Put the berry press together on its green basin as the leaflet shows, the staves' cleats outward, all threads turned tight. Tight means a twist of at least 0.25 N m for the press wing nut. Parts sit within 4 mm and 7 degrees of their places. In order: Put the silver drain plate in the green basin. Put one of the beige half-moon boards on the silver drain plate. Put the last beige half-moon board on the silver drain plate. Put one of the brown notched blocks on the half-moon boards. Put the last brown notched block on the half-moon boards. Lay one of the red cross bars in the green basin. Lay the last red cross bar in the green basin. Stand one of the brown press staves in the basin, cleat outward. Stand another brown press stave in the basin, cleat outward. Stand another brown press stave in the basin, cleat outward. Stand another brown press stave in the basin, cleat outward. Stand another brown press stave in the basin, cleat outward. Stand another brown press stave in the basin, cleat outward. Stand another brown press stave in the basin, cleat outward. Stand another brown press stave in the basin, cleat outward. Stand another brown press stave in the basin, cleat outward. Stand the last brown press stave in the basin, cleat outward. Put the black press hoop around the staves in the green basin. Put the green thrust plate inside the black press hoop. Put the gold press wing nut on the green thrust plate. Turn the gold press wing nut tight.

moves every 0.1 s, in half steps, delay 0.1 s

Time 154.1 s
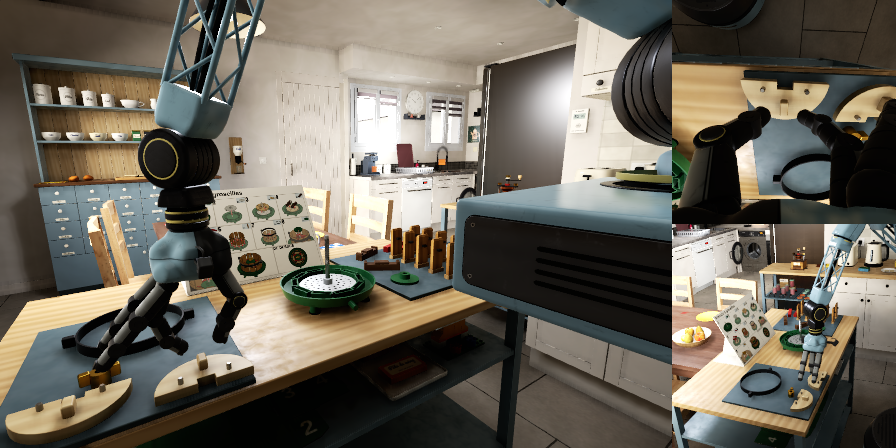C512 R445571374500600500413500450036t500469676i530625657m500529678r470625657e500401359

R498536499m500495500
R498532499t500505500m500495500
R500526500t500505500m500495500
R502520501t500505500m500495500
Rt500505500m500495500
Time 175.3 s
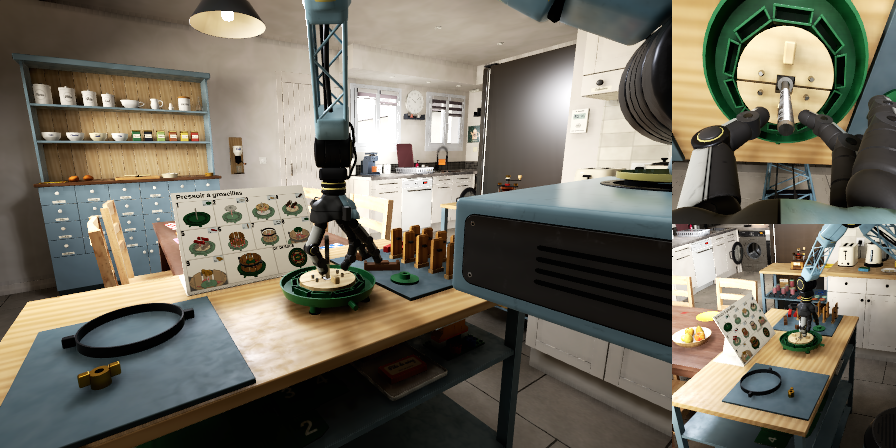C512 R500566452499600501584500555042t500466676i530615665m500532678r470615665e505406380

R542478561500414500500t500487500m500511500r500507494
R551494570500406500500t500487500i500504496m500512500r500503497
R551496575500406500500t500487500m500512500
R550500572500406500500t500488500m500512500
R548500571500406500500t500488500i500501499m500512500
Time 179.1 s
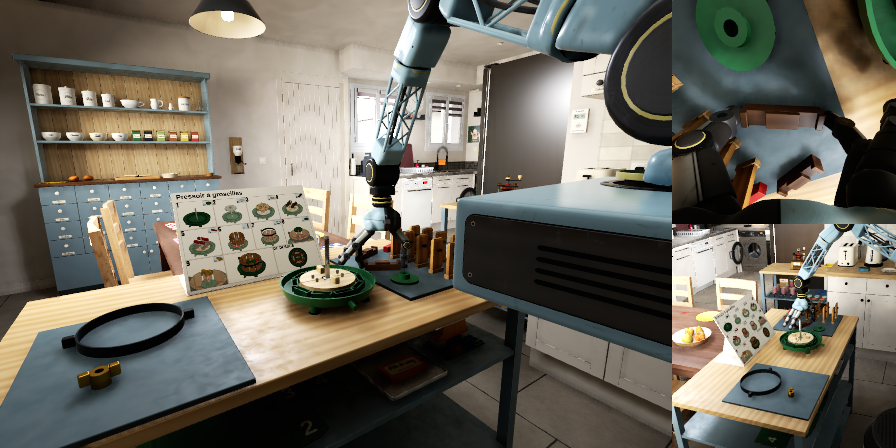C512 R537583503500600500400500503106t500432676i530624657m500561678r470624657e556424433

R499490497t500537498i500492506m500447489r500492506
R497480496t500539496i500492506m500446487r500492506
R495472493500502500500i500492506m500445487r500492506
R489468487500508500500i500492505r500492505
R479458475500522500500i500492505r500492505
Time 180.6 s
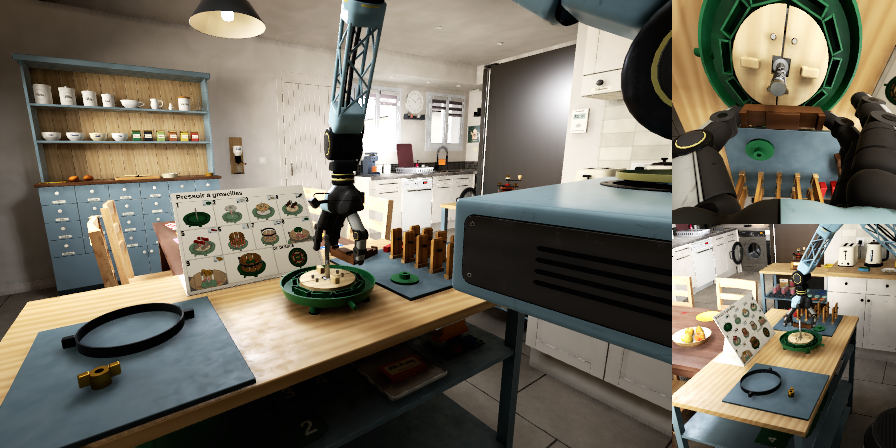C512 R505564467500600501449499586102t500434676i530595676m500560678r470595676e527402400

R487512482e486504493
R493514492e492508502
R496516495e494508506
Re499506506
hold
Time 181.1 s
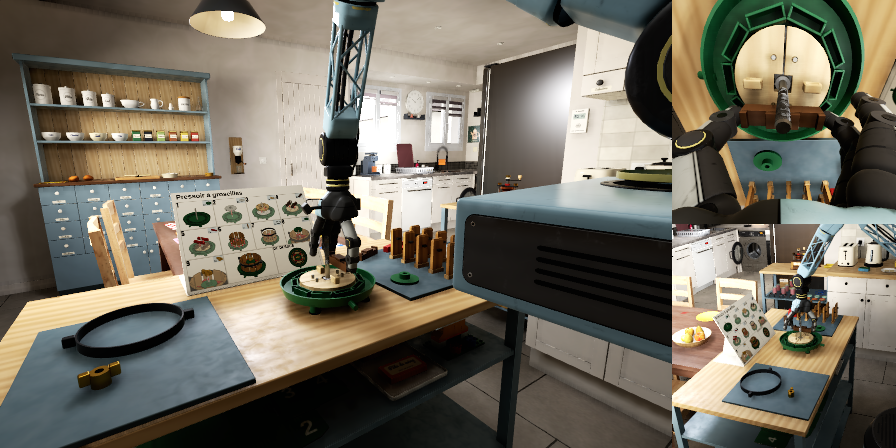C512 R502567464499600501453499588103t500434676i530595676m500560678r470595676e523404398

R500500500500500500500
hold
hold
hold
R501504498
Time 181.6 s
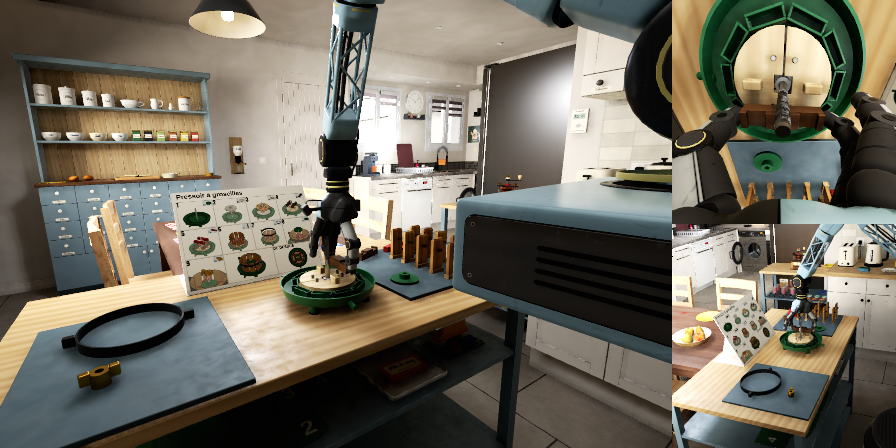C512 R502567464499600501453499588103t500434676i530595676m500560678r470595676e523404399

R501508498499502502500
R501512498
R500512500
R500510500
R500506500
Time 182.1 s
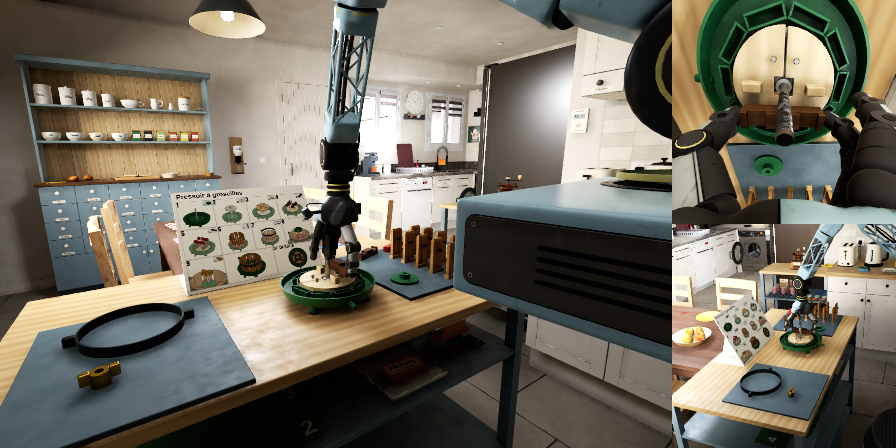C512 R502570463499600500454499589103t500434676i530595676m500560678r470595676e523405400

R502504501
R500504500
R500506500
R500508500
R500512500
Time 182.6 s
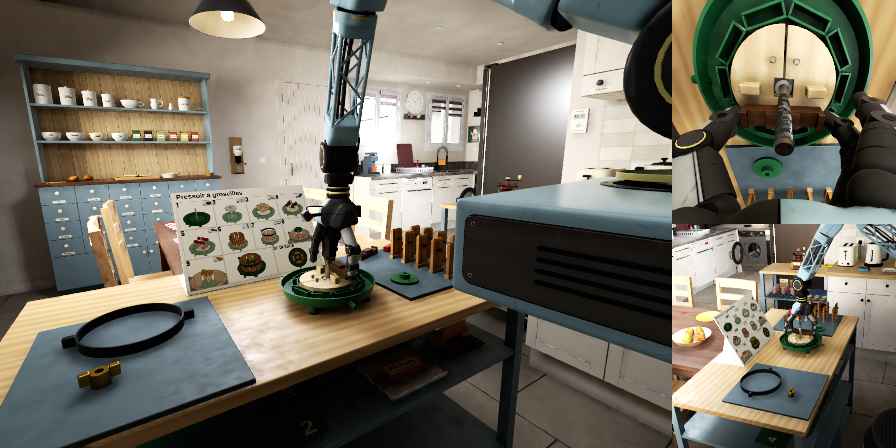C512 R502571463499600500454499589103t500434676i530595676m500560678r470595676e523406401

R500514500
hold
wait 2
Rt500519500m500471497
Rt500501500m500500501
Rt500499500
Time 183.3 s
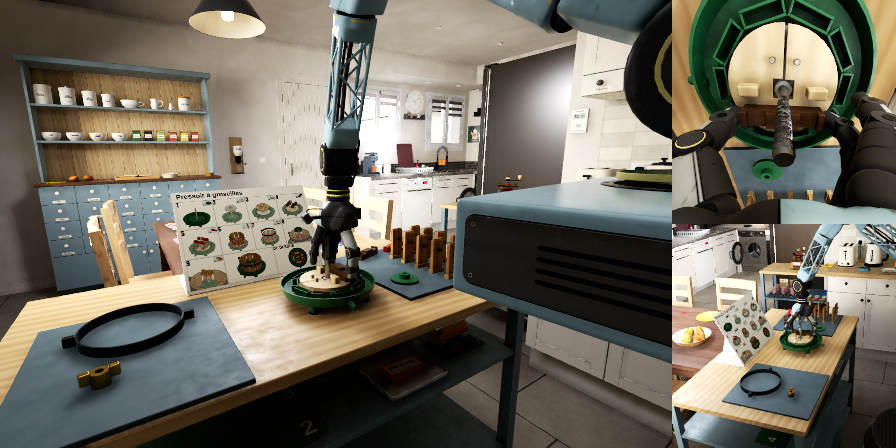C512 R502573463499600500454499589103t500434676i530595676m500560678r470595676e522407402

Rm500500501
R500502500t500500501m500499500
Rt500499501i500502499m500500499r500502499
Rt500495501i500504498m500504500r500504498
R500496500t500488500i500516492m500513499r500516492
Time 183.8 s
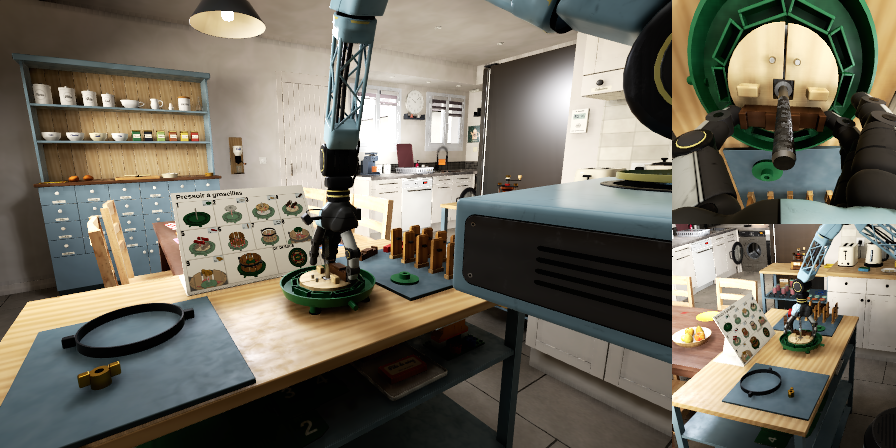C512 R502573463499600500454499589109t500431676i530596675m500563678r470596675e522408402

R500484500t500488500i500520489m500513500r500520489
R502468501500496500500t500493500i500516490m500509500r500516490
R503450504500484500500i500514490m500503500r500514489
R506442514500466500500t500501500i500510492r500510492
R518458552500444500500t500502500i500507494m500499500r500508494
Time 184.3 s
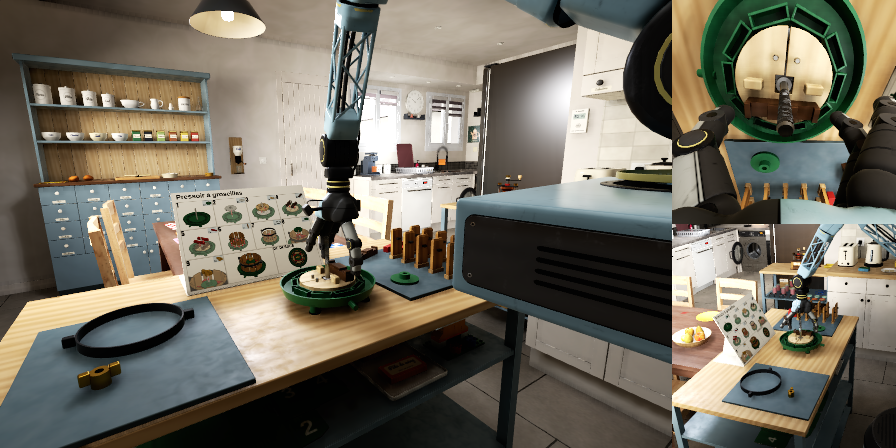C512 R502566464499600500448499585133t500419676i530620661m500576678r470618662e524404400

R531482591500426500500t500503500r500504497
R544500618498414499500i500503497
R544502625498408499500i500505496
R544498625500408500500r500502498
R543500624502408501500t500500499
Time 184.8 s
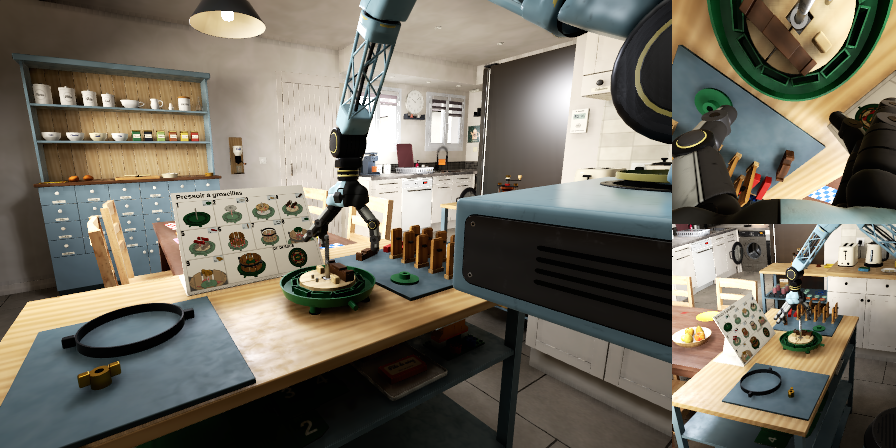C512 R511562489500600499405500531130t500422677i530623659m500575678r470622659e539407414

R544504623502408501500i500501499
R543508620502410501500
R540516616502412501500
R538524613502416501500e550584563
R533528599502424501500e540582553
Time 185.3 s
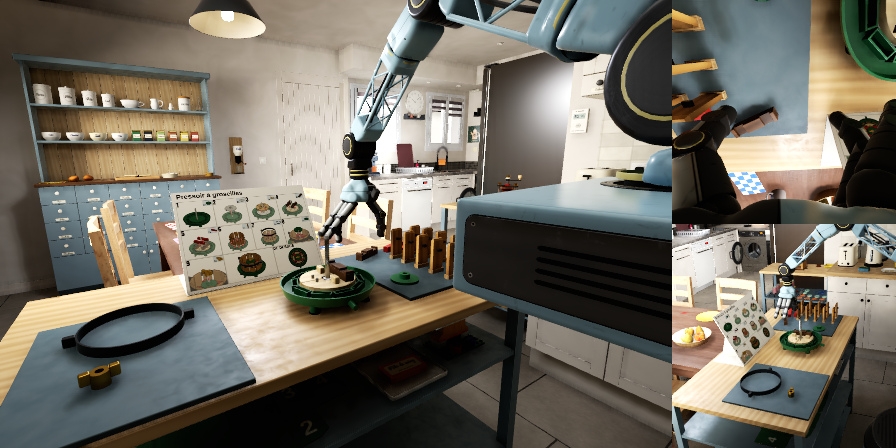C512 R522564520501600499412500453129t500422676i530625656m500575678r470623659e556424433

R528528583504436502500
R521522559504454502500
R513516539502472501500
R507512522
R501512514502496501500
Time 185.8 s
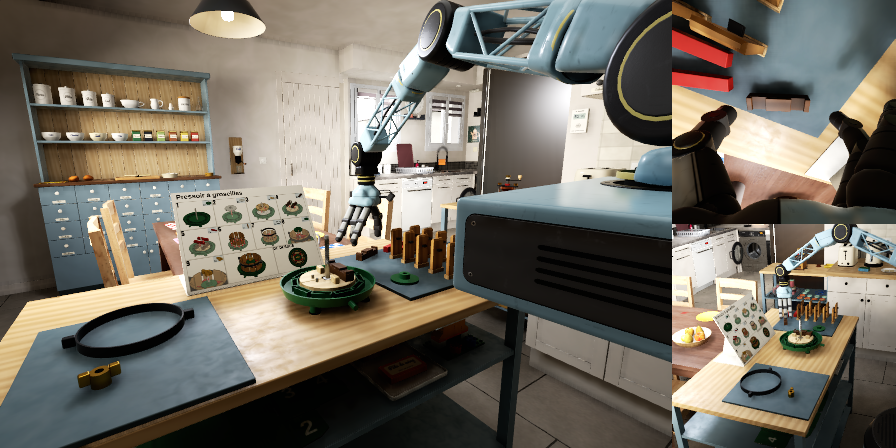C512 R528570536500600499440500420130t500422676i530625657m500575678r470623659e564441443

R501514507
R500516504
R500512500
hold
hold
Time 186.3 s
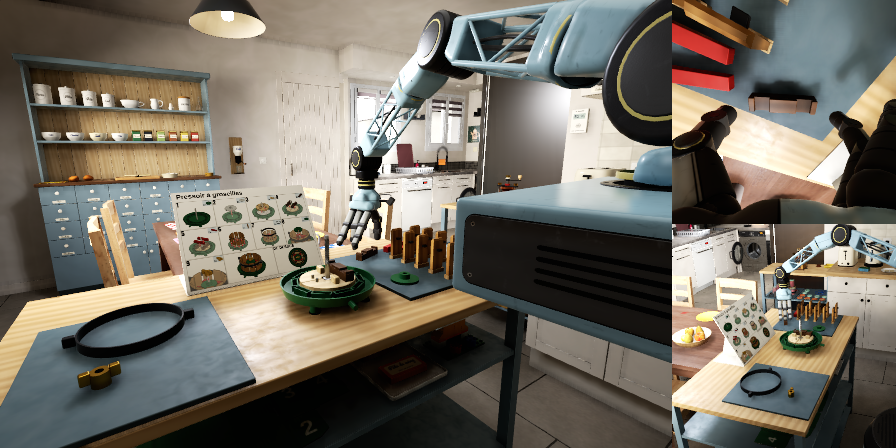C512 R529573538500600500441500419130t500422676i530625657m500575678r470623659e564445445

hold
hold
R502514501t500503500m500497500r500502498
R504530502t500505500m500495500
R506542501500502500500
R504540500t500504500m500495500
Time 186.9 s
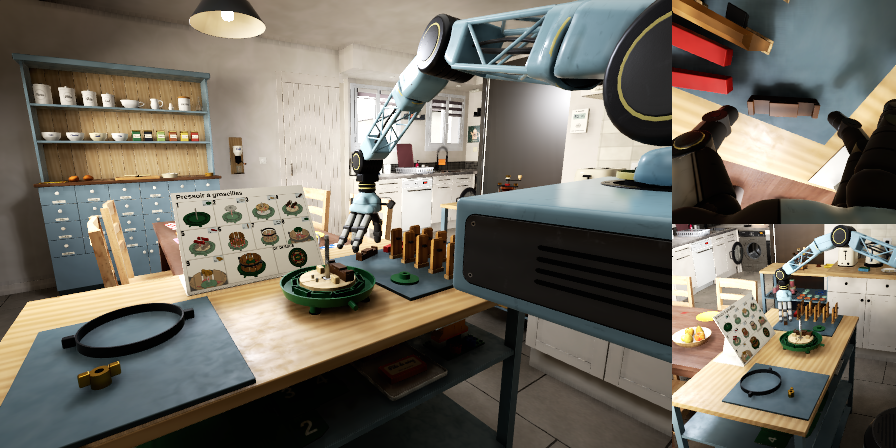C512 R529577538500600500441500419123t500425676i530625657m500572678r470622660e564447445

R501530498m500495500
R498520499t500502500m500495500
R500512500t500503500m500495500
Rt500504500m500495500
R500498500t500504500m500495500
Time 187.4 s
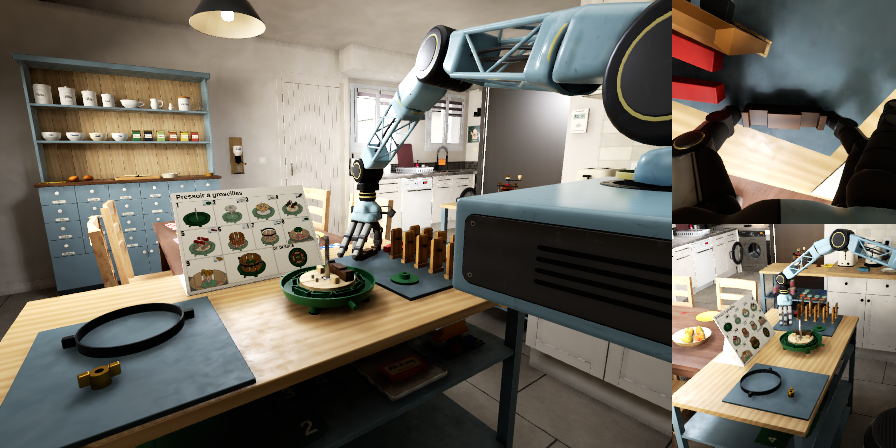C512 R530583538500600500440500420113t500429676i530625657m500565678r470622660e564452447

Rt500504500m500495500
Rt500504500m500495500
R500500500t500505501i500498501m500490500
Rt500519501i500495504m500470498r500499500
R500498500t500532499i500493506m500451492r500496504
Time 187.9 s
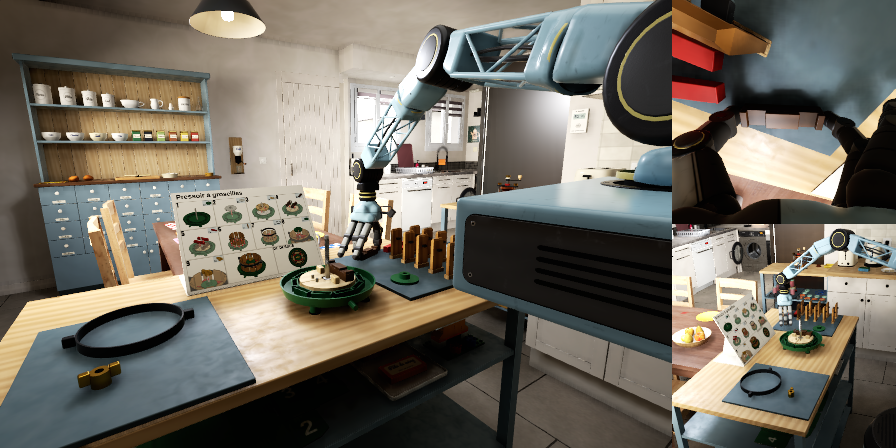C512 R529583538500600500440500420106t500432676i530623658m500561678r470622660e564452447

R500488500t500537498i500492506m500447489r500493506
R499480497t500539496i500492506m500445487r500493505
R497472494i500492506r500493505
R493470487500498500500i500492505r500493505
R487454477500490500500i500492505r500493505
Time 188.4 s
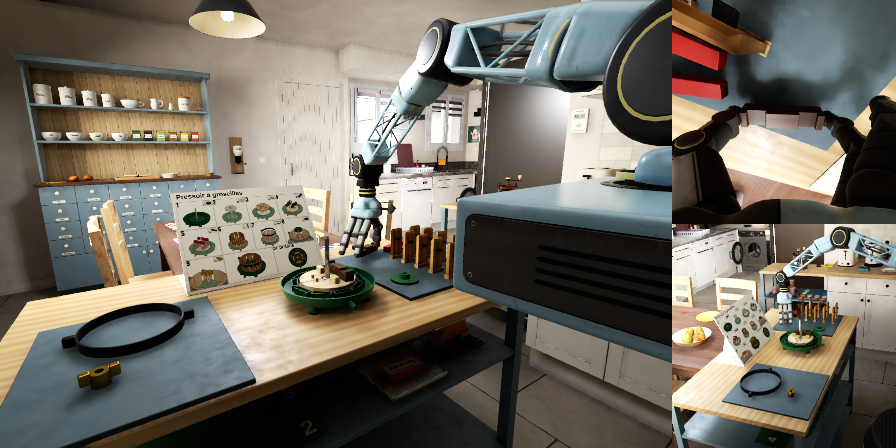C512 R529579537500600500440500420103t500434676i530613666m500560678r470611668e564449446

R483436464500482500500i500492505
R477412449498476499500i500492505r500499501
R470394437498470499500i500492505r500501499
R463384428498466499500i500492504
R461386420498466499500
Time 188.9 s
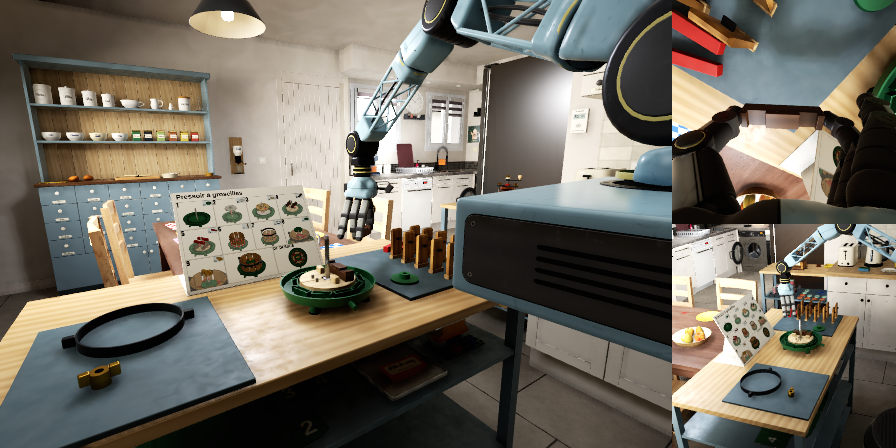C512 R523559526500600501457501410103t500434676i530600674m500560678r470605672e565430439

R455398410497466501500
R448416398497466501500i500497501
R442440383498464499500
R438462374498464499500
R434484372497466501500e480446444
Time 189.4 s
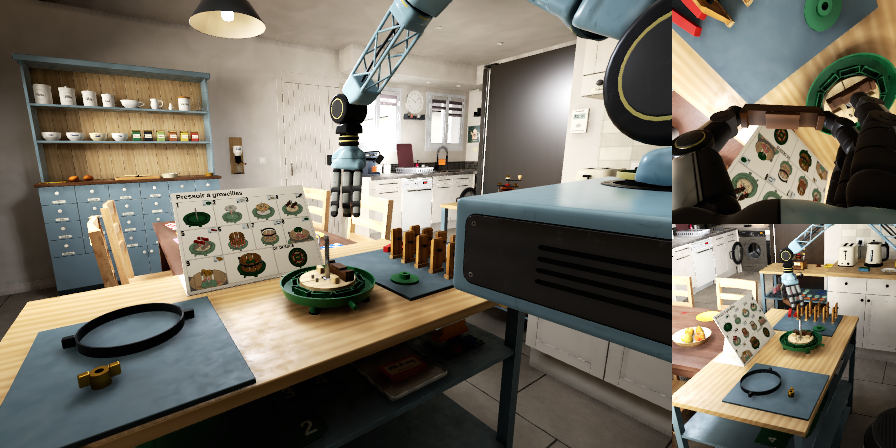C512 R510537500500600501487501401102t500434676i530595676m500560678r470603673e566405423

R437494371497466501500
R435500370498466499500
R435502371498464499500
R439520377497464501500
R445544390497466501500
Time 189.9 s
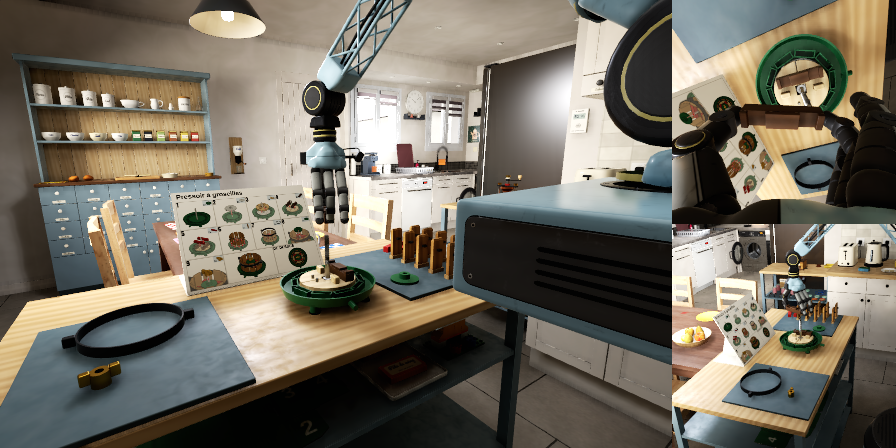C512 R494537468500600501518501402103t500434676i530594676m500560678r470603673e560393409

R462582426497468501500
R479606462498468499500
R495604488498474499500
R499582497499482502500
R501550498499490502500
